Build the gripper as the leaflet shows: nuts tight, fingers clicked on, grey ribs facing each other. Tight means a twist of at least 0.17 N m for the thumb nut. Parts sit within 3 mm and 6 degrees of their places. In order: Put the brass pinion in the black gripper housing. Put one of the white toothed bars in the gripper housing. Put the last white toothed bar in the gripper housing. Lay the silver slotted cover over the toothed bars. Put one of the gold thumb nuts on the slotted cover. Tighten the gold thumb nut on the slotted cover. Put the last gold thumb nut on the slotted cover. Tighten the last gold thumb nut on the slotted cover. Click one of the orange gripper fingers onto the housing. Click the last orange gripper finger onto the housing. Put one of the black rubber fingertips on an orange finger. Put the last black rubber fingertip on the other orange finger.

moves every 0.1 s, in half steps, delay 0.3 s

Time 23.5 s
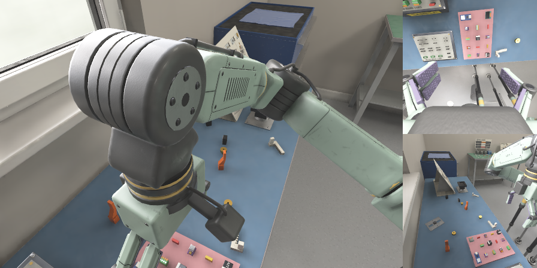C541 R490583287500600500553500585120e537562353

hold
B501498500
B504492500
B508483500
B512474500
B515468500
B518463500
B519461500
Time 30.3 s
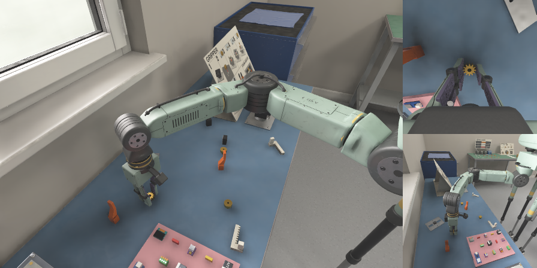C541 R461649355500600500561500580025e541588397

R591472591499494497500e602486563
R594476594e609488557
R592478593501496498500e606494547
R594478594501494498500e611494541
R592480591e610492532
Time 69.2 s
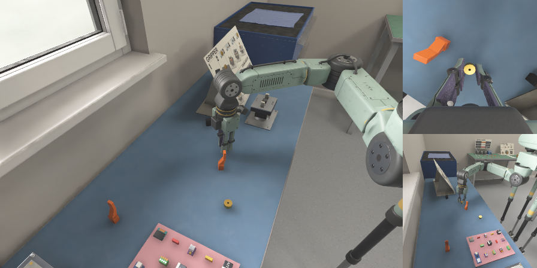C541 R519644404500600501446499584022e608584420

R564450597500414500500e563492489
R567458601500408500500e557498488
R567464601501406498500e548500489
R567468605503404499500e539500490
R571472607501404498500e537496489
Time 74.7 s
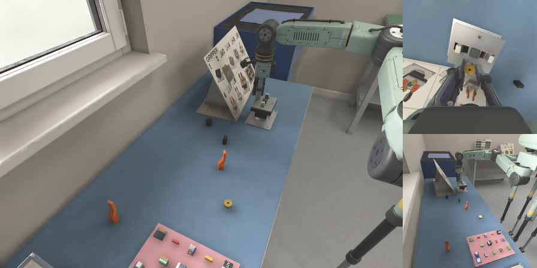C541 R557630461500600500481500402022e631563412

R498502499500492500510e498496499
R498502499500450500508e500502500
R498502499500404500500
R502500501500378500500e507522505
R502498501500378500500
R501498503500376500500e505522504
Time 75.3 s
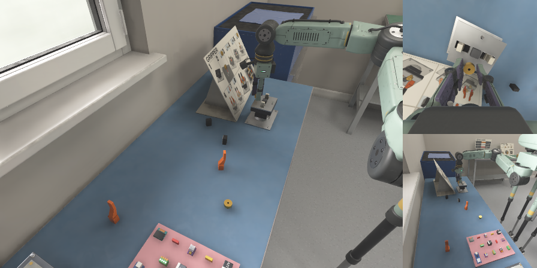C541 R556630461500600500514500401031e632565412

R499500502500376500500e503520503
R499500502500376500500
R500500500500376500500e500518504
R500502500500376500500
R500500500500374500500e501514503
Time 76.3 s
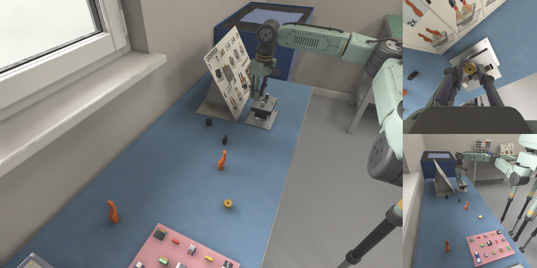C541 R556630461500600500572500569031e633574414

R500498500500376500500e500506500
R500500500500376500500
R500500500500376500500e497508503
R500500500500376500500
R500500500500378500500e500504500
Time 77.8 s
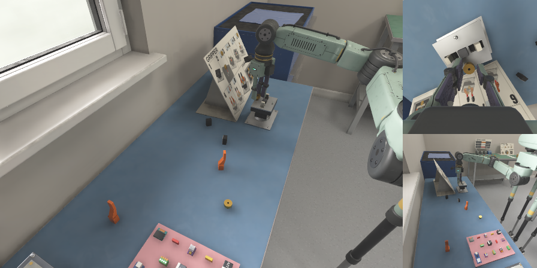C541 R556630461500600500430500428031e632581415

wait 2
R500500500500510500486
R500500500500526500500
R500500500500564500500e500496500
R500500500500598500500
R498500499500618500500e503490497
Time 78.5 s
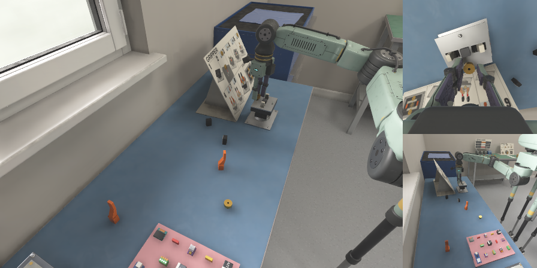C541 R556630461500600500429500430029e632581415

R498500499500622500500
R498500499500622500493e501488498
R498500499500622500504
R498500499502620501500e503490497
R498500499502624501500
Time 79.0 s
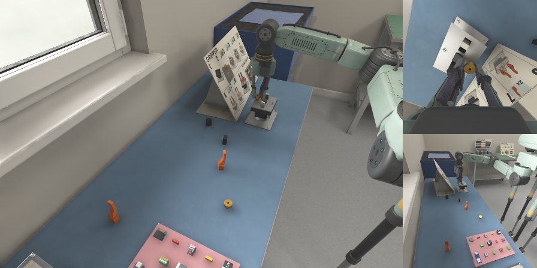C541 R556630461500600500401500514023e633580415

R498500499500622500500e501488498
R497500501499620502500
R499502502501622503500e503486497
R499502502502624501500
R500502500500624500500e501488498
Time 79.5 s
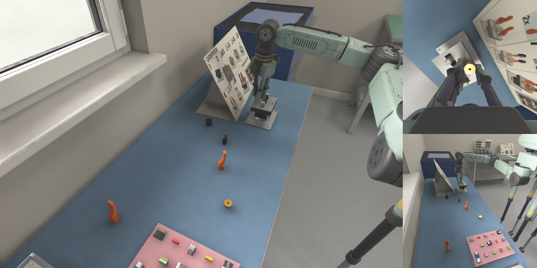C541 R557630461500600500464500593023e633577414

R500502500500622500500
R500502500502620501500e502482496
R500502500502622501500
R500502500500622500500e499484497
R500502500500624500500
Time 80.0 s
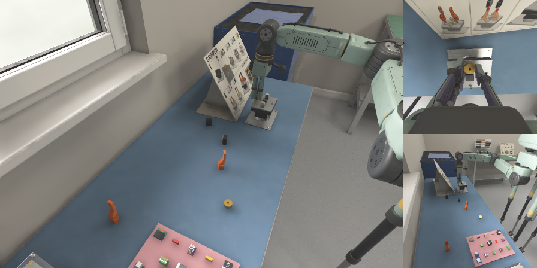C541 R557630461500600500566500575023e633574414

R500502500500622500500e499486497
R500502500500624500500
R500502500500622500500e497480497
R500502500500622500500
R501502498500622500500e495478496
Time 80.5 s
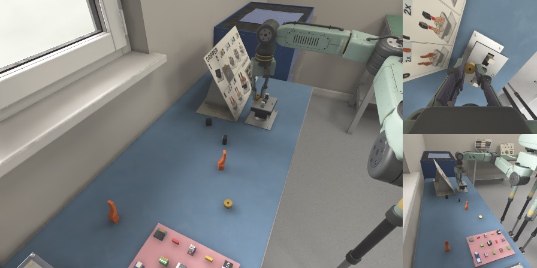C541 R556630461500600501597500476023e633571413

R501502498500620500500
R501502498500622500500e496476494
R499502497500616500500
R499502497500576500500
R499502497500528500500
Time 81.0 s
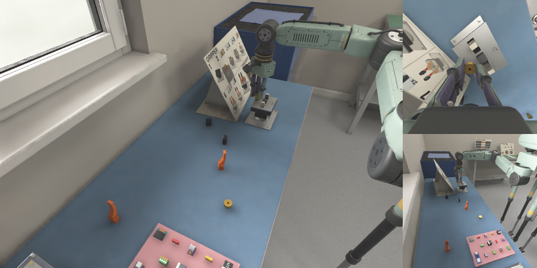C541 R556630461500600500526500403023e632565412

hold
hold
R501502498500450500510e501506503
R501502498500402500508
R501502498500374500500e507524505
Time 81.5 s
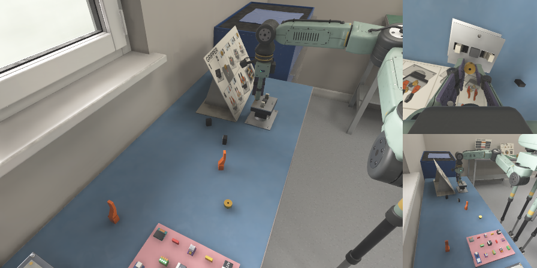C541 R556630461500600500481500402023e631564412

R500500500500372500500
R500498500500376500500e500516504
R500500500501374498500
R499500502501376498500e501514503
R500500500498376499500
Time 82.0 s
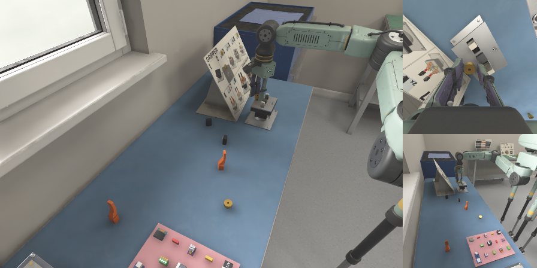C541 R556630461500600500564500423031e633569413

R499500502498374499500e501516503
R499500502500378500500
R500500500500376500500e501514503
R500502500500376500500
R499500502500374500500e499510502
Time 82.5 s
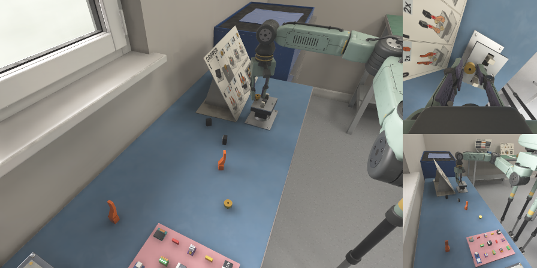C541 R556630461500600500598500522031e633573414

R500502500500376500500
R500500500500376500500e499510502
R500500500500374500500
R497498501500374500500e500506500
R498500499500376500500
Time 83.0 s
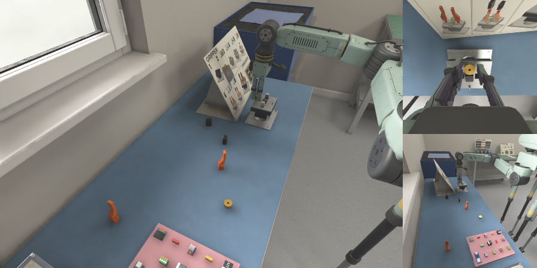C541 R556630461500600500526500597031e633577414

R500500500500376500500e500504500
R500502500500376500500
R500500500500378500500e497508503
R499500497500374500500
R501500498500376500500e503506499
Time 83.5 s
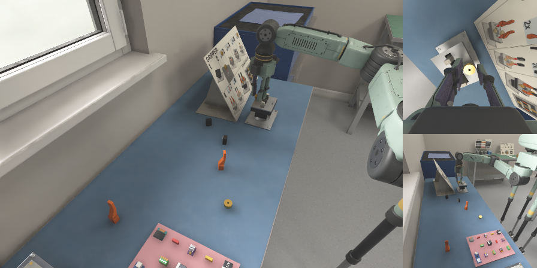C541 R556630461500600500425500567031e633579414

R501502498500374500500
R502500501500376500500e500502500
R500500500500382500500
R500498500500426500500
R500500500500468500500
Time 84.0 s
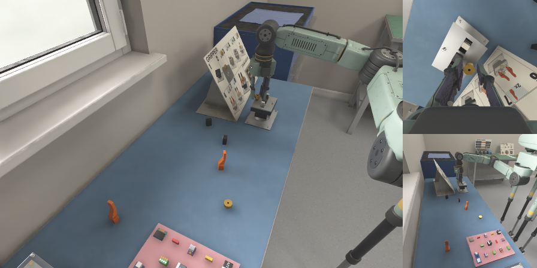C541 R556630461500600499407500463031e632581415

R500500500
hold
R500500500500502500486
R500500500500510500500
R500500500500526500500
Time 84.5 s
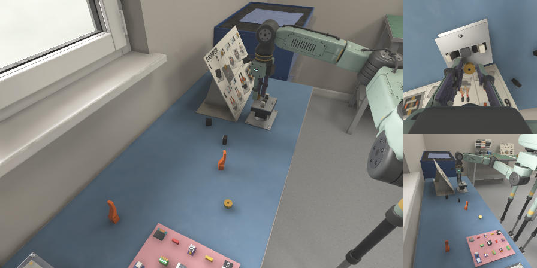C541 R556630461500600500432500427031e632582415

R500500500500562500500e501490498
R498500499500598500500
R498500499500620500500e500494500
R498500499500622500493e500492500
R498500499500624500504
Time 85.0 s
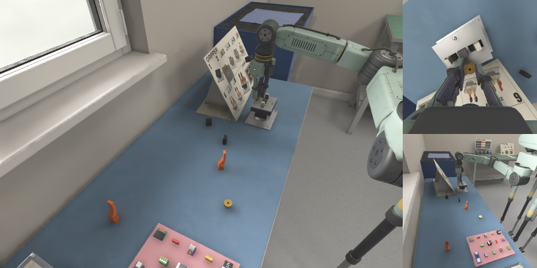C541 R556630461500600500408500460023e632581415

R498500499500622500500e503494497
R498500499500624500500e503490497
R498500499502624501500
R498500499502624501500e503488497
R498500499500622500500
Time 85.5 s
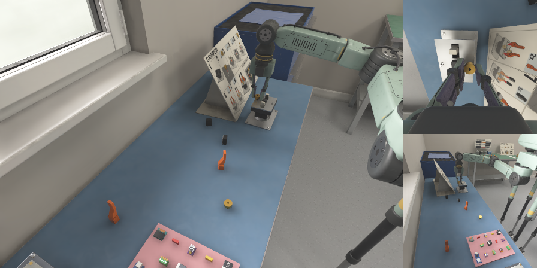C541 R556630461500600500421500561022e633579414

R498500499500624500500e501490498
R500500500502622501500e501488498
R500500500502622501500e501486498
R500500500502622501500e501488498
R500500500502622501500e502482496
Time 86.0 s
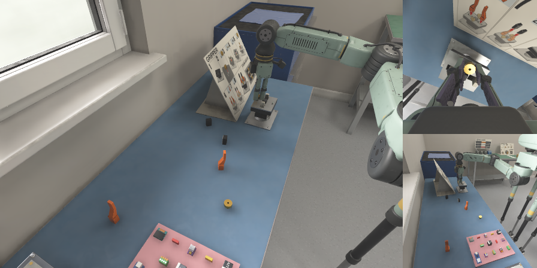C541 R557630461500600500519500598022e633577414

R500500500502624501500
R500500500500624500500e499486497
R500500500500622500500
R500502500500622500500e499484497
R500502500500622500500
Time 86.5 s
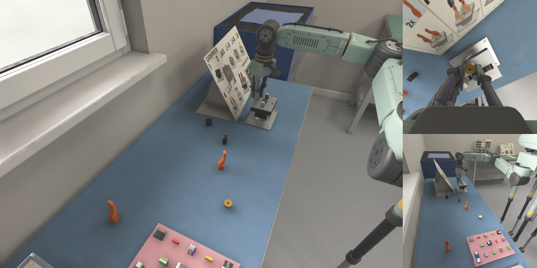C541 R557630461500600500596500530022e633573413

R500502500500624500500e497478497
R500502500500624500500
R501502498500624500500e498478495
R501502498500622500500
R499502497500620500500e495478496
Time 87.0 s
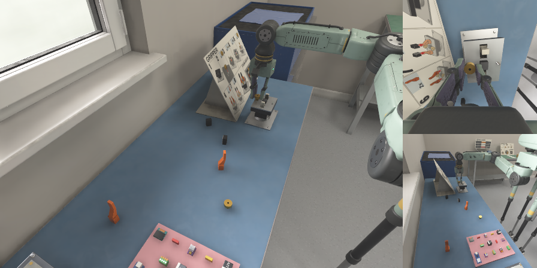C541 R556630461500600500571500430022e632569413

R499502497500614500500
R499502497500576500500
R501502498500530500500
hold
hold
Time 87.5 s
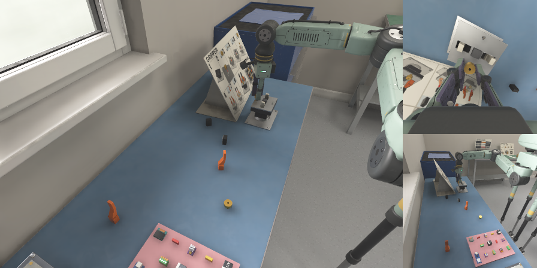C541 R556630461500600500483500401022e631564412

R501502498500452500510
R501502498500402500508e503514503
R500500500500376500500
R500498500500374500500e503516503
R500500500500374500500
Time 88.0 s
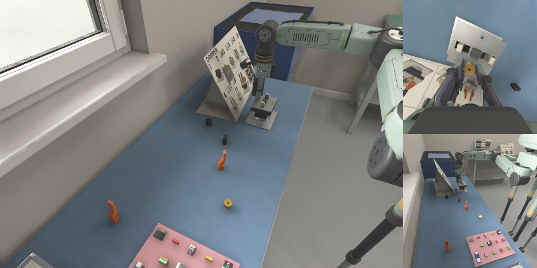C541 R556631461500600500513500401030e632566412

R502500501500374500500e503518503
R499500502500374500500
R500500500500376500500e501514503
R499502502500376500500
R500500500500376500500e502510501
